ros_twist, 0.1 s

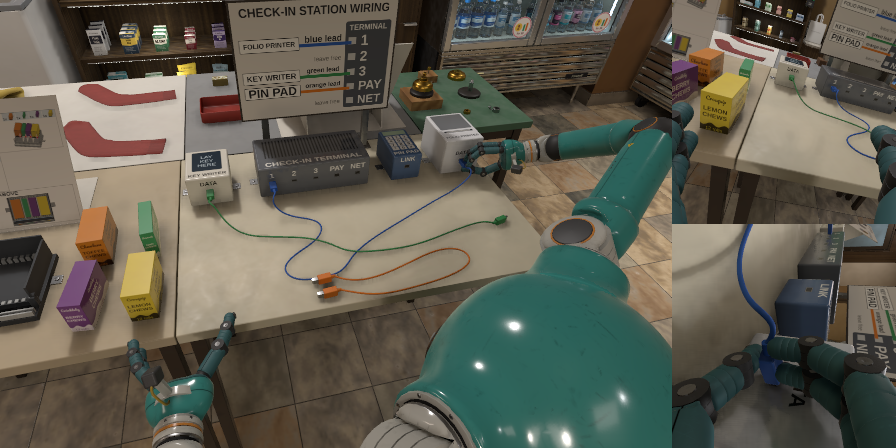R 479 -543 56, 72 63 -29, 18 24 95, 4, tips 0 -23 149, 12 -3 137, -12 0 141. L 432 331 139, 87 -48 -11, -45 -87 21, 126, tips 0 75 145, 12 -74 147, -12 -74 147. Base. Camera 7 422 721, 53 -52 -67, -68 -73 3

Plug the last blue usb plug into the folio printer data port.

right_twist: {linear: {x: 0.004, y: -0.010, z: 0.003}, angular: {x: 0.03, y: 0.11, z: 0.22}}
right_gripper: {position: 0.000}
right_thumb: {thumb_x: 0.000, thumb_y: 0.000, thumb_z: 0.000}
right_index: {index_x: 0.000, index_y: -0.022, index_z: -0.015}
right_middle: {middle_x: 0.000, middle_y: -0.022, middle_z: -0.019}
left_twist: {linear: {x: 0.000, y: 0.000, z: 0.000}, angular: {x: 0.00, y: 0.00, z: 0.00}}
left_gripper: {position: 0.126}
left_thumb: {thumb_x: 0.000, thumb_y: 0.000, thumb_z: 0.000}
left_index: {index_x: 0.000, index_y: 0.000, index_z: 0.000}
left_middle: {middle_x: 0.000, middle_y: 0.000, middle_z: 0.000}
cmd_vel: {linear: {x: 0.000, y: 0.000}, angular: {z: 0.00}}
